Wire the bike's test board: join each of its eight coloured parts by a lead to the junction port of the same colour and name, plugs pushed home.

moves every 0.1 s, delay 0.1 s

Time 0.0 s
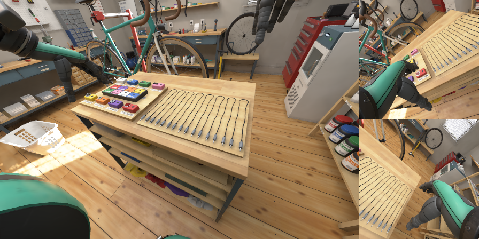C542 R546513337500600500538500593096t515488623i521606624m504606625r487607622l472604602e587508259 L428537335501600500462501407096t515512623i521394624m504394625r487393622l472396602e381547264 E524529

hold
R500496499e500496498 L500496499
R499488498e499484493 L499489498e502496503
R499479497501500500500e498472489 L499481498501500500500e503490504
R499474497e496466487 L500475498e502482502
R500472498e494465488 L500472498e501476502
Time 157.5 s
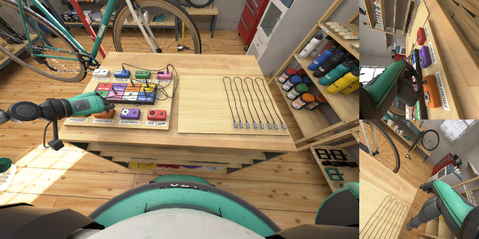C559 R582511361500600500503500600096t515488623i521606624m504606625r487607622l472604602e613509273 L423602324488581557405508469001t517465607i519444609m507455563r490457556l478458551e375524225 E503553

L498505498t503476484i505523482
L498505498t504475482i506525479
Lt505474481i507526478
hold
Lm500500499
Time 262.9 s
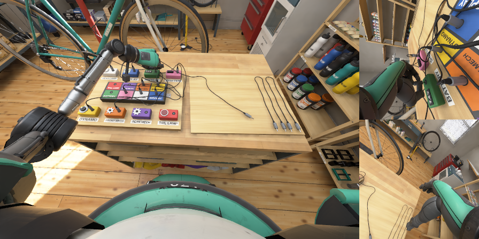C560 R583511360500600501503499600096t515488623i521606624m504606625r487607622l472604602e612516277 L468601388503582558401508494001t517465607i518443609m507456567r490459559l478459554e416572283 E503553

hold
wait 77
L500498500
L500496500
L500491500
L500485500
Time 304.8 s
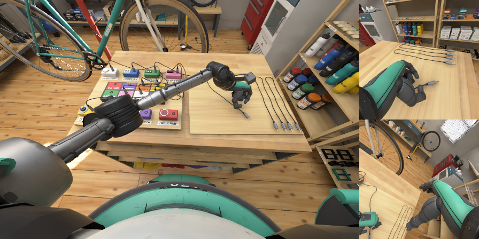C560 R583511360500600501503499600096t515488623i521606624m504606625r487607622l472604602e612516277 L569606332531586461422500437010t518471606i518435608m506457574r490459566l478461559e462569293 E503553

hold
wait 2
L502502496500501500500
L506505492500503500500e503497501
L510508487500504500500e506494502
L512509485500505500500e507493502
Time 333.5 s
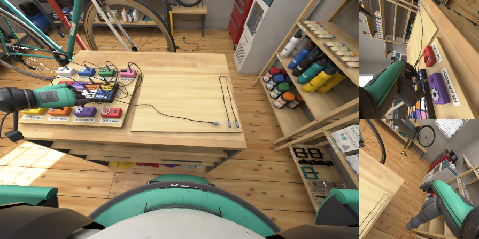C560 R583511360500600501503499600096t515488623i521606624m504606625r487607622l472604602e612516277 L402596327493582557403508477001t518465606i519444608m507455562r490457556l478458551e376530218 E503553

L500504501504500501500
L500508502508500502500
L500509504507500501500t501494497i501505498
L501508505504500501500
L502507506
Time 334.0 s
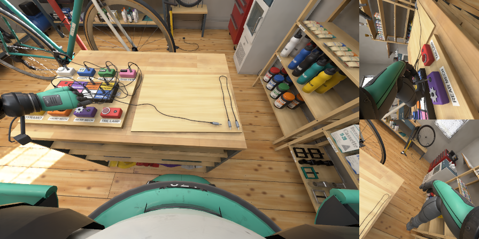C560 R583511360500600501503499600096t515488623i521606624m504606625r487607622l472604602e612516277 L402599328492577563403508478001t518465606i519444608m507455562r490457556l478458551e376531217 E503553

L502505505
L501502500
L500500496499500499500
L500499493497500499500i501505497
L500498492496500499500
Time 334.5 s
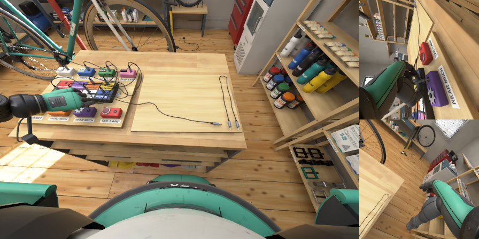C560 R583511360500600501503500600096t515488623i521606624m504606625r487607622l472604602e612516277 L402601329492576564403508478001t518465606i519444608m507455562r490457556l478458551e376532219 E503553

L501499492495500499500t502493496i501506496
L501499493496500499500t502494497i501505497
L501501494497500499500t500495498i501506497
L501502495497500500500t500494497i501507496
Li501507497
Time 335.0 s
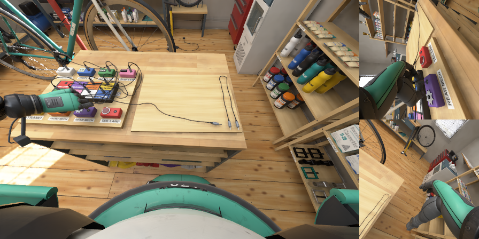C560 R583511360500600500503500600096t515488623i521606624m504606625r487607622l472604602e612516277 L403600325493581559403508477001t518465606i519443608m507455562r490457556l478458551e376531217 E503553

L500501499t501493497i501508496
Lt502492496i502509495
Lt502490495i502510494
Lt502489495i502511494
Lt502488494i503512493
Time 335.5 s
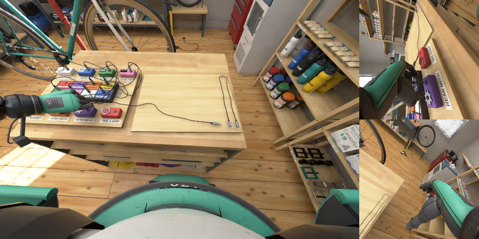C560 R583511360500600501503499600096t515488623i521606624m504606625r487607622l472604602e612516277 L403601325493582557403507477001t517465606i518443609m507455562r490457556l478458551e376530218 E503553

hold
Lt502484491i503516489m500500501
L499501499t503480488i504519486
hold
L498501499t503480487i504520485
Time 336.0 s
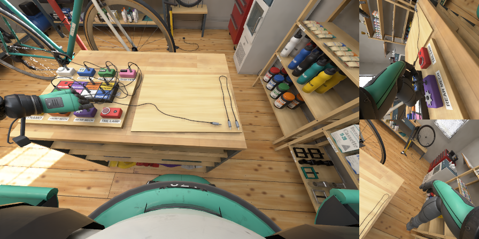C560 R583511360500600501503499600096t515488623i521606624m504606625r487607622l472604602e612516277 L403601325493582557403508477001t517465606i519443609m507455563r490457556l478458551e376530218 E503553

L498502499
L498502499
L498502499
hold
hold
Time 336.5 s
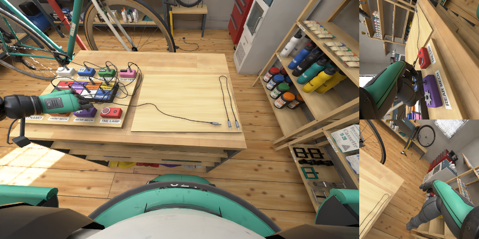C560 R583511360500600501503499600096t515488623i521606624m504606625r487607622l472604602e612516277 L402601325493582557403508477001t517465607i518443609m507455563r490457556l478458551e376530217 E503553

L498503499t504477485i506523483
Lt504475482i506524480
L498504499t504474481i506525480
L498505499
L498505499
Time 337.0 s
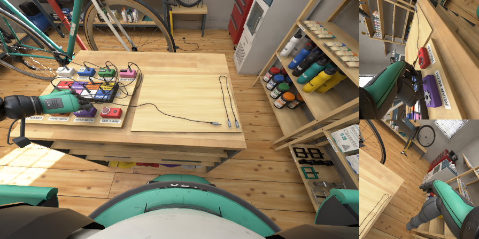C560 R583511360500600501503499600096t515488623i521606624m504606625r487607622l472604602e612516277 L402602324493582557403508477001t517465607i518443609m507455563r490457556l478458551e376531217 E503553

L498504499
hold
hold
L497505499
L497506499
L497507499
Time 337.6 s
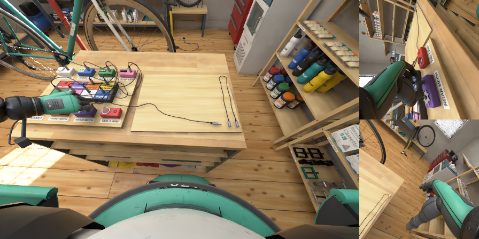C560 R583511360500600501503499600096t515488623i521606624m504606625r487607622l472604602e612516277 L402602325493582557403508477000t517464607i518443609m507455563r490457556l478458551e376531218 E503553

L497509499
L497510498
L498509497i507527478
L498509498
L498507499
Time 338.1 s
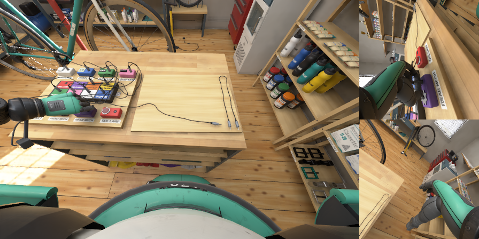C560 R583511360500600500503500600096t515488623i521606624m504606625r487607622l472604602e612516277 L402604324493582557403508477000t515463606i518442610m507455563r490457556l478458551e376531218 E503553

L498507498
hold
hold
L499505500t506477485i506525480r500501501
L500503501t504488494i503514489m500501504r499500503l500501501
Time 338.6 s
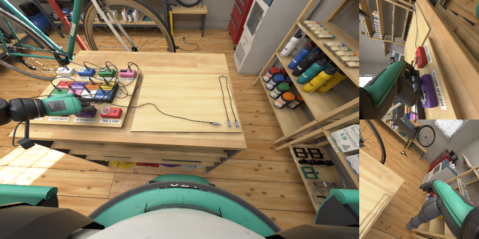C560 R583511360500600501503499600096t515488623i521606624m504606625r487607622l472604602e611516277 L402604325493581558403508477000t515463606i518442610m507455563r490457556l478458551e376531218 E503553

L500502501t503502500i501499496m500502508r500504506l500501505
L500501500t502507500i499493497m499502510r500502505l501502505
L500494499t502509501i498492498m499501509r500501504
L500485500t500507501m499500507r500500504l500500502
L500483500t500502500i499498500m500499505l500500502
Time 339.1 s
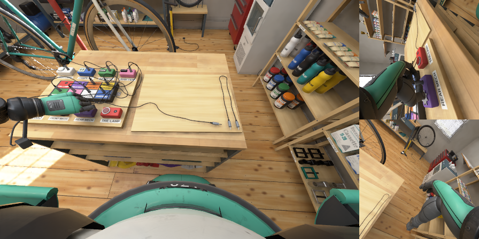C560 R583511360500600501503499600096t515488623i521606624m504606625r487607622l472604602e612516277 L402602324493582557403508477009t518470606i518436607m506457573r490459562l479460556e376531218 E503553

L500485499m500499502
L501490499t500499500i500501500m500499500r500500502l500500502
Lm500500499
hold
Ll501501501
hold
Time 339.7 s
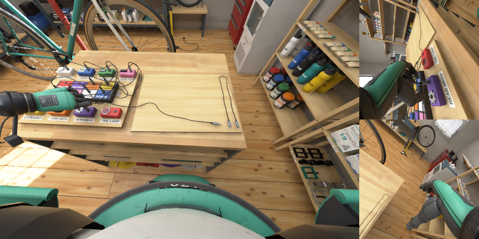C560 R583511360500600501503499600096t515488623i521606624m504606625r487607622l472604602e612516277 L403597324493582557403508477010t518471606i518435608m506457574r490460566l478460559e377529215 E503553

hold
L500495502t500499499i500501499r500500499
L501490504t500499500i500501500
L503487505
L505487505
L508493505t500501500
